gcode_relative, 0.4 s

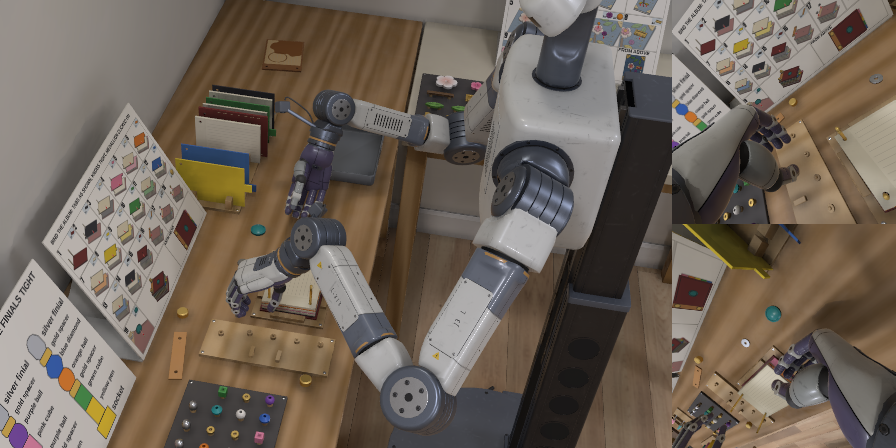R 492 -76 97, 7 96 -27, 20 -27 -94, 7, tips 16 36 124, 21 57 125, 4 60 125, -12 60 122, -27 61 110. L 498 201 96, 0 0 -100, -100 0 0, 31, tips 15 -24 125, 21 -70 126, 4 -70 126, -12 -70 122, -28 -72 110. Base. Camera 230 1342 1325, 9 -75 -66, -98 -17 6

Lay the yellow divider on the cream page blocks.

T1 G91 G1 X9.0 Y-18.2 Z16.3 A0.4 B-19.9 C-13.3 S8.4
T1 M100 (thumb) -0.2 0.4 -1.0
T1 M100 (middle) 0.0 -1.3 0.2
T1 M100 (ring) 0.0 -1.2 0.0
T2 G91 G1 X0.0 Y0.0 Z0.0 A0.0 B0.0 C0.0 S30.9
